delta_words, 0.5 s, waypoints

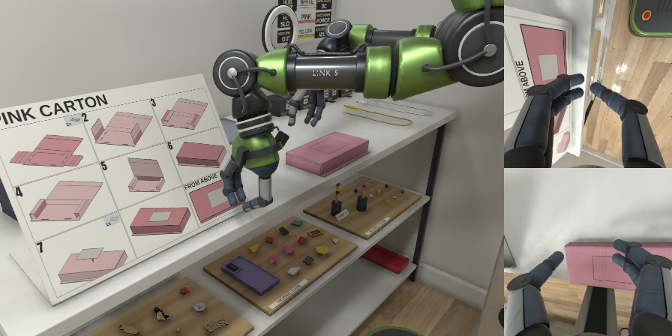R 134 325 1059, -23 97 -6, 65 20 74, 72, tips 0 -45 145, 12 44 147, -12 44 147. L -17 360 664, -21 95 22, 68 30 -67, 8, tips 0 12 143, 12 -14 145, -12 -13 145. Base. Camera 429, 0 40 92, 100 0 0

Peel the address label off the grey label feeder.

R up 19 near 20 tipaway 2 cw 5 tipleft 7 close 1t500500500i500500500m500500500 L left 108 up 26 near 89 tipaway 6 tipleft 8 open 7t500504502i500498502m500497502 B500500500
